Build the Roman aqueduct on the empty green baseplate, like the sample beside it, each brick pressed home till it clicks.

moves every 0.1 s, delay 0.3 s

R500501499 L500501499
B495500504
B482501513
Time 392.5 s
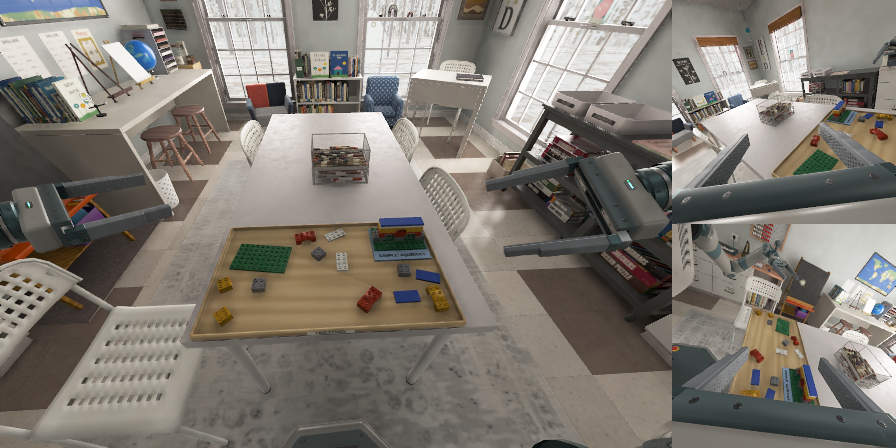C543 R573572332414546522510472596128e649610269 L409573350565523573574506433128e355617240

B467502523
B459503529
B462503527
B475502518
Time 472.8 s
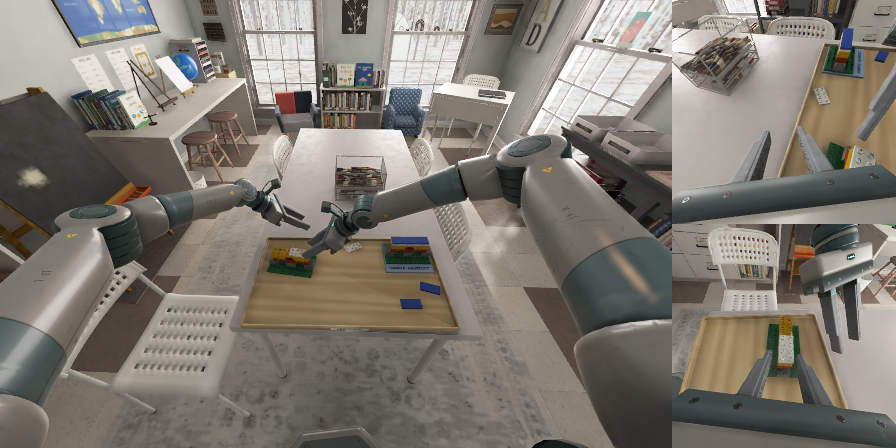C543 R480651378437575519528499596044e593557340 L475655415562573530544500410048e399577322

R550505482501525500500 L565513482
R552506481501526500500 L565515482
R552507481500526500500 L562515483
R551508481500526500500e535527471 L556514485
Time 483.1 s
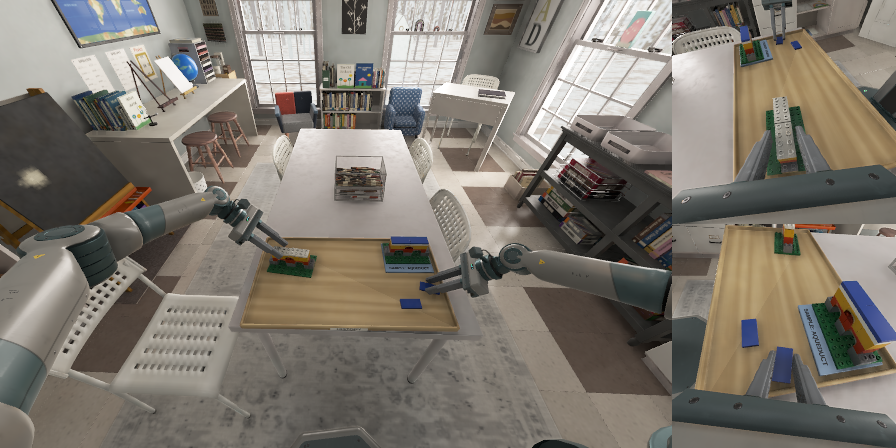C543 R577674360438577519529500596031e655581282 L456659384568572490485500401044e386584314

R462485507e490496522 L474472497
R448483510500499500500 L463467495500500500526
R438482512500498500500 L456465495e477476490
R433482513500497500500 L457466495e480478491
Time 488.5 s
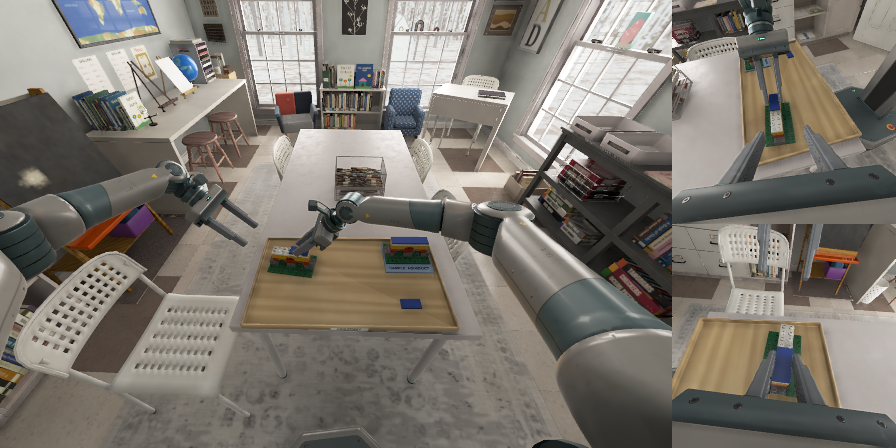C543 R468656383435575510515500599031e585588338 L434637383568572490485500401070e373571308

hold
hold
R501508499500500499511
hold
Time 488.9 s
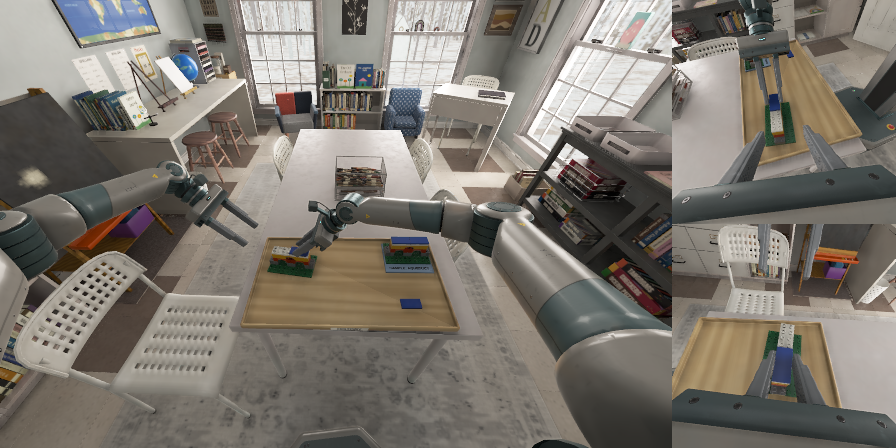C543 R468656383435576510515500599031e585588338 L434638383568572490485500401070e373571308

hold
hold
R501494498
R501487499500500501500
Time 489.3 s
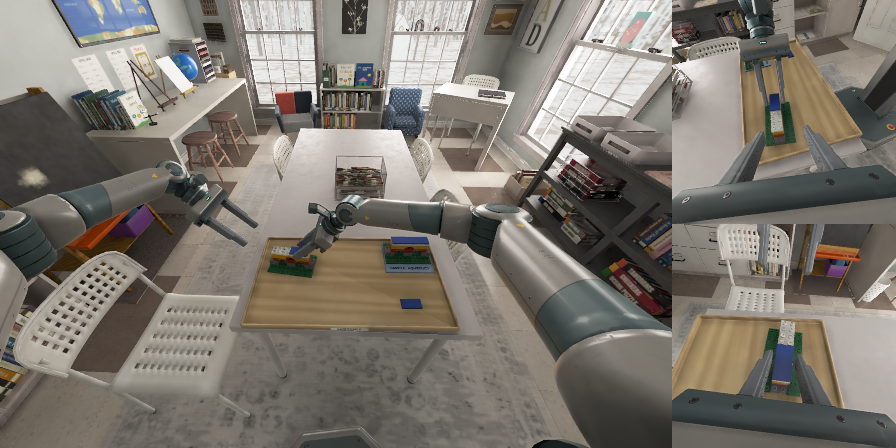C543 R468658383436576509515500599042e585589337 L434638382568572489485500401070e373570307

R501484499e502489503
Re501491503
R501494499
hold
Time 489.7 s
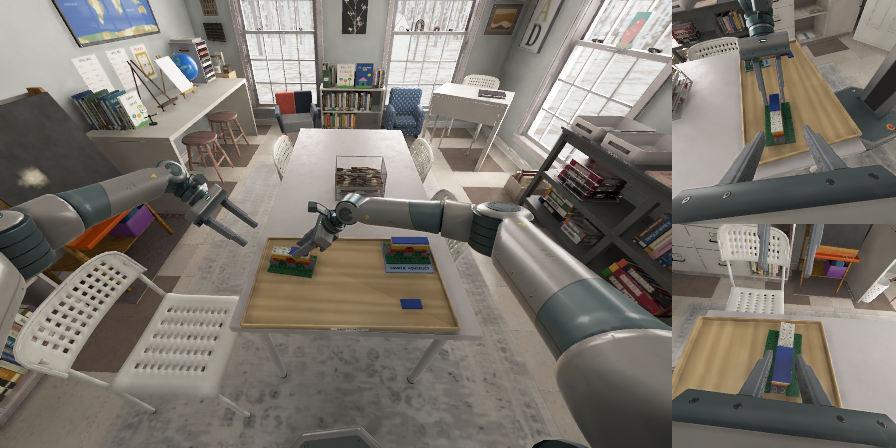C543 R468655383436576510515500599042e586587337 L434637382568572490485500401070e373570307

hold
hold
R501500499500500500471
hold
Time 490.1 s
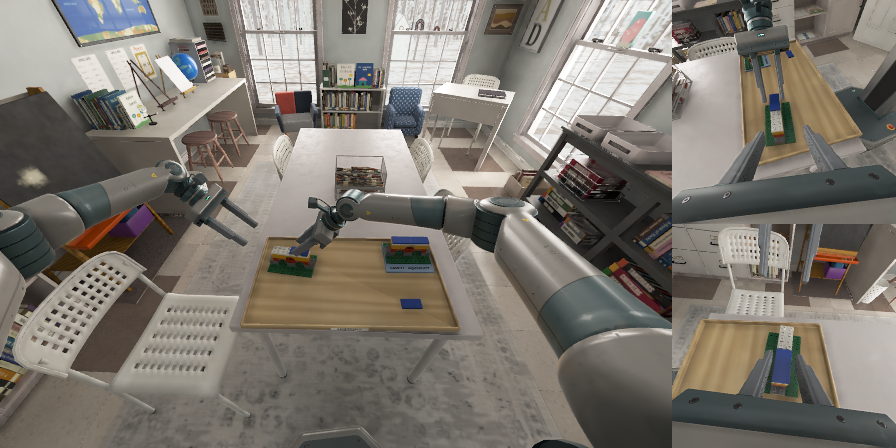C543 R468653383436576510515500599042e586585338 L434637382568572489485500401070e373570307

hold
hold
R500503499
R500507499
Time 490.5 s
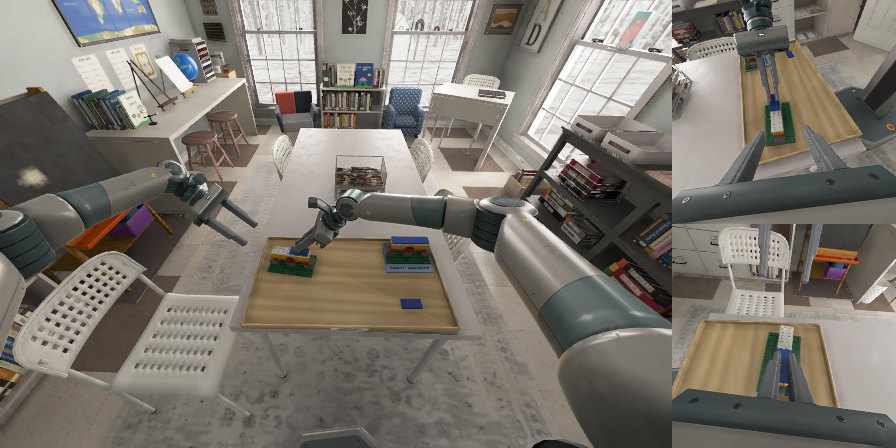C543 R468653383436576509515500599013e586585338 L434637382568572490485500401070e373570307

R501512499
R501517499
R502521499
R502529499500500500500
R502532499
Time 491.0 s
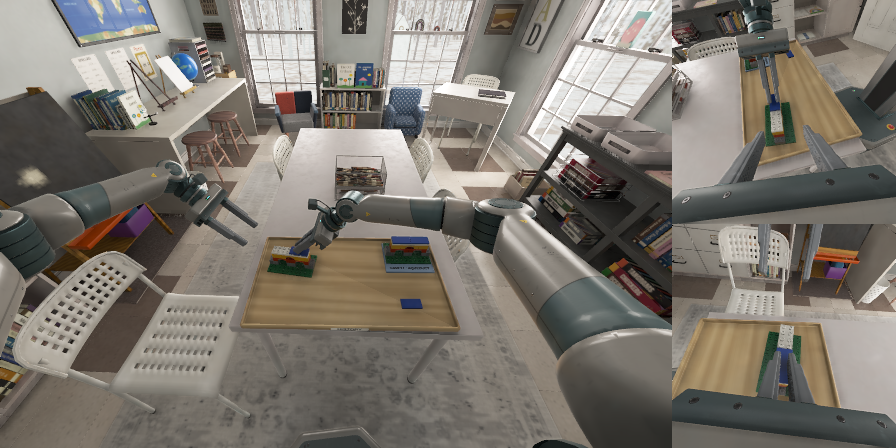C543 R468654383435576510514500599013e586586338 L434637382568572490485500401070e373570307

R502528499
R502523499
R502516499499500496500
R502510499
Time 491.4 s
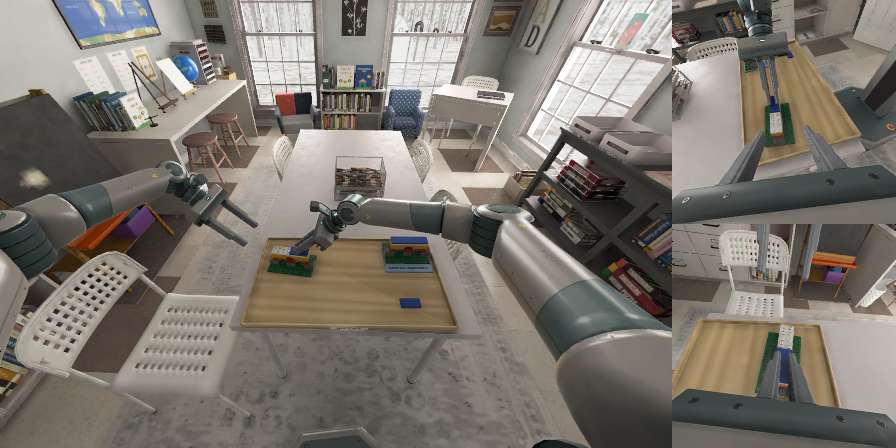C543 R468656385433573510514499599013e585589339 L434637383568572490485500401070e373571309

R502505499
R502503498 L500500500
hold
hold
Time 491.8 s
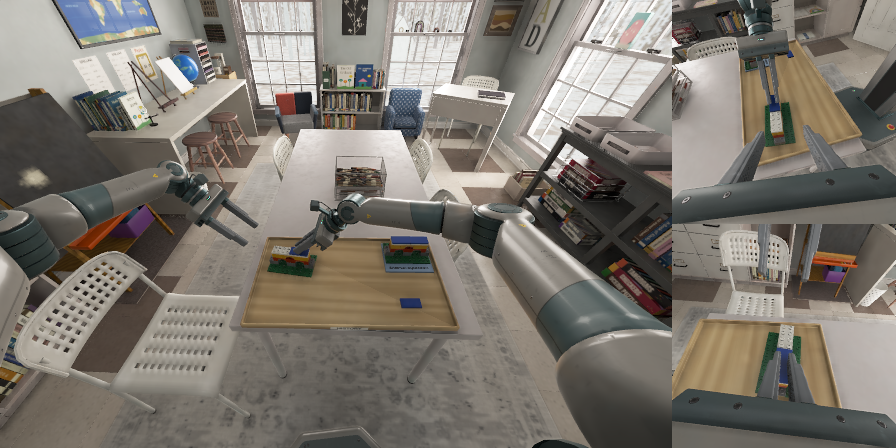C543 R468655384434574510514500599013e586589338 L434637383568572489485500401070e374571309

hold
hold
hold
R501501499
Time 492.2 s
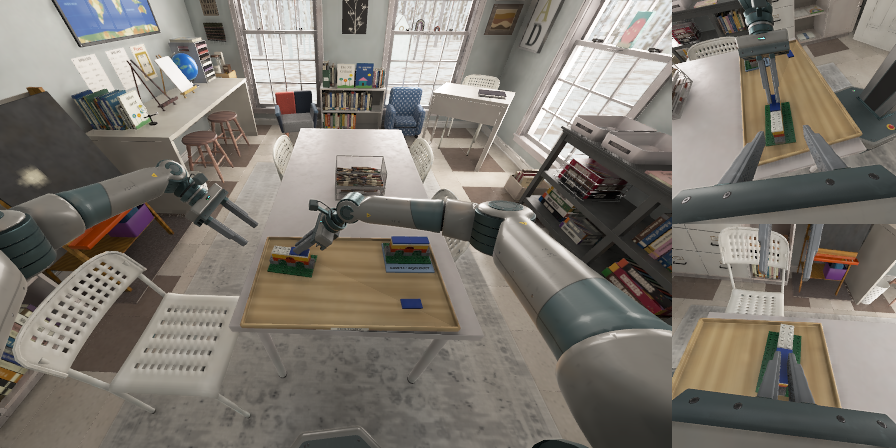C543 R468655383435575510514500599013e586587337 L434637382568572490485500401070e373570307

R502498499
R502495499
R502492498
R506489496
R514488493
R528490487500499500500
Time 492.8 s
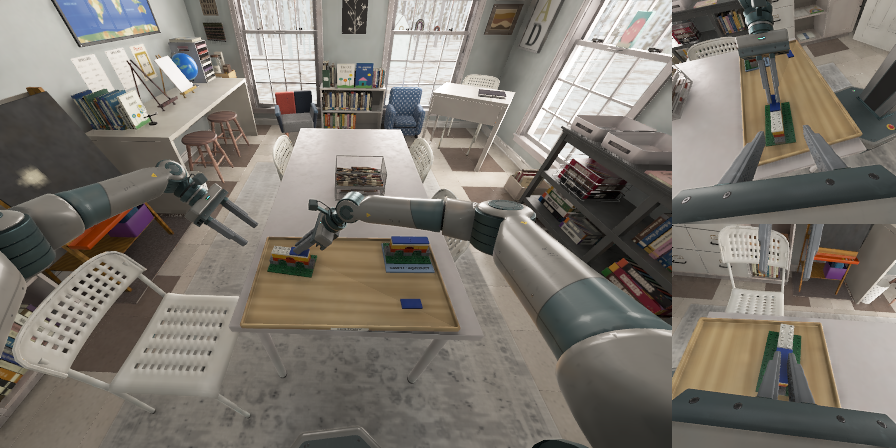C543 R469654383435576510514500599013e586586337 L434637382568572489485500401070e373570307

R542494482
R554499477500498500500e551493483
R561504473500497500535e556494478
R564507471500496500500
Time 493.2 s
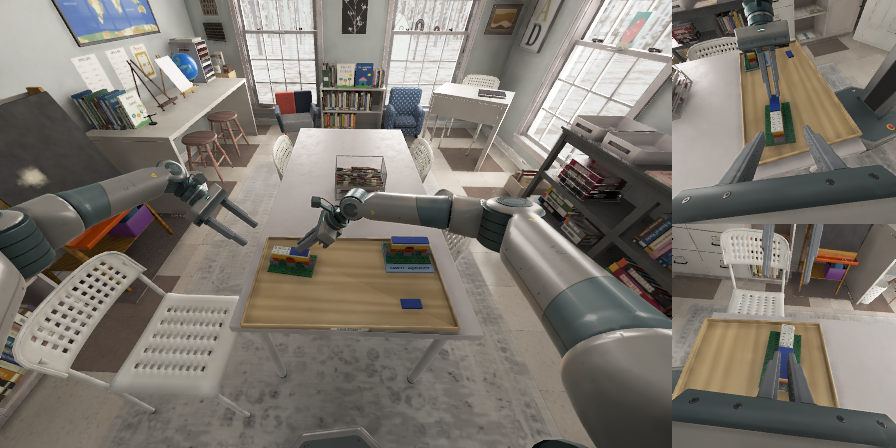C543 R474651380435576510514500599013e594584336 L434637382568572489485500401070e373570307

R565509471499496500500
R565510471499496500500
R565512471499496499500
R565513471500496499500
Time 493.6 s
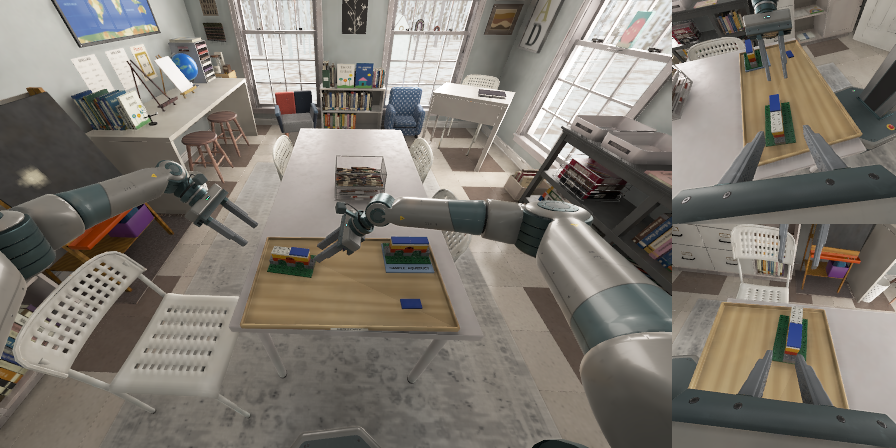C543 R492652373435576508511499599048e612583328 L434637382568572490485500401070e373570307

R565513471500496499500
R565513471500496500500
R565513471499496500500e542494460
R564514471499496500500e539492460
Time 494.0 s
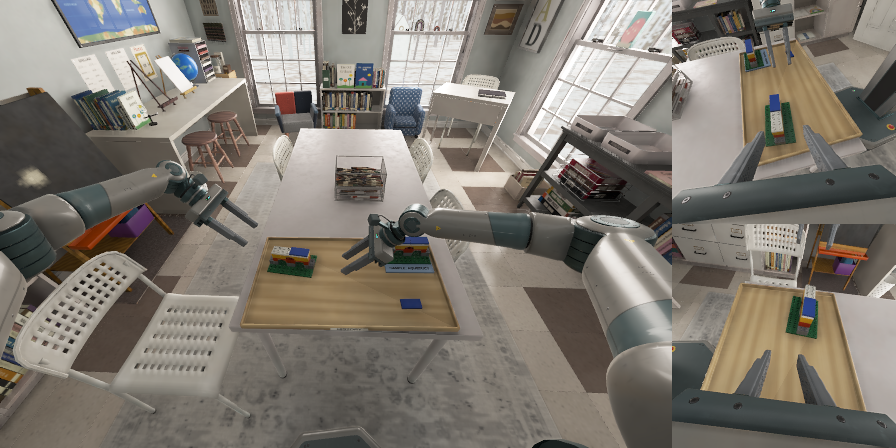C543 R510655365435576505508499600048e625583320 L434638382568572489485500401070e373570307

R563514471499496499500
R561514472500496499500
R557513474500496499500
R550512478
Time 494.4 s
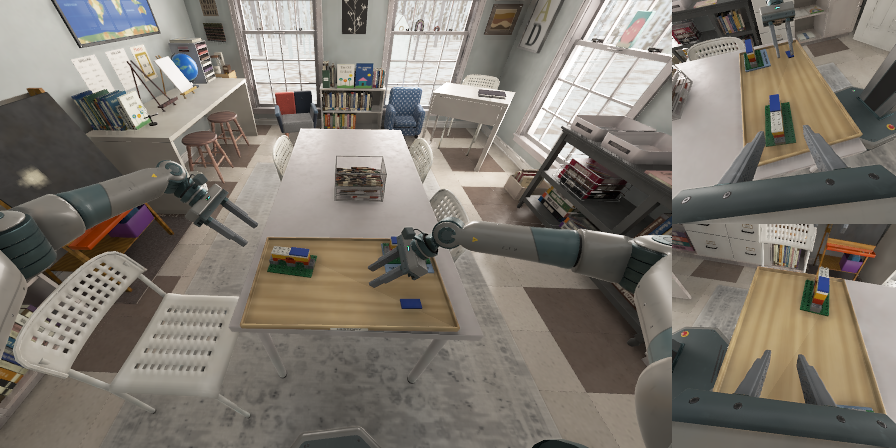C543 R533659355435576502503500600048e643581303 L434638382568572490485500401070e373570307

R541511482
R531510486
R522509490
R512507493
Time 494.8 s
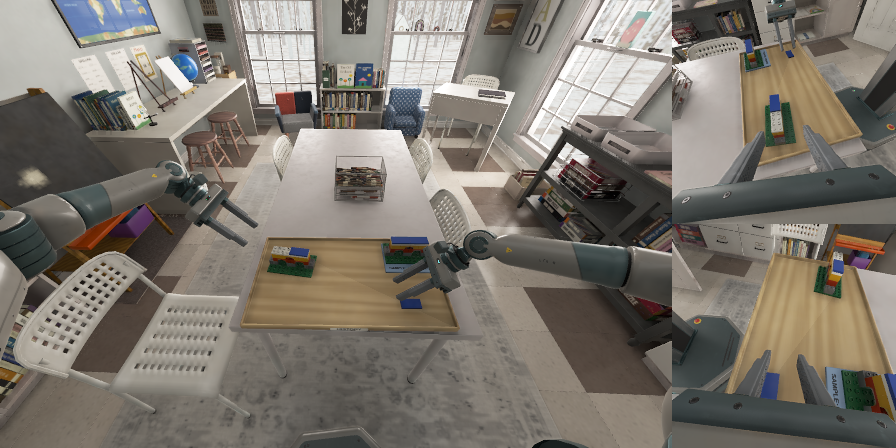C543 R551663348436577500499500600048e651580291 L434638382568572490485500401070e373570307

R506504497
hold
hold
hold
